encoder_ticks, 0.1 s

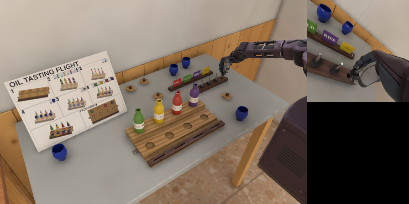R joints 95 50 -121 65 77 -37 46, 630 -380 73, 0 -1 -100, 96 -29 0, 16, tips 12 25 104, 20 54 105, 4 53 105, -8 36 47, -18 35 43. Torso joints 671. Base. Camera -26 515 766, 63 -41 -66, -55 -83 0
3131,2615,668,2790,2922,1628,2575,16,12,25,104,20,54,105,4,53,105,-8,36,47,-18,35,43,671,0,0,2048

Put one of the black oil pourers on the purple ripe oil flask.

3216,2681,661,2978,2834,1552,2666,2,14,40,99,19,46,103,4,47,102,-8,36,47,-18,35,43,671,0,0,2048
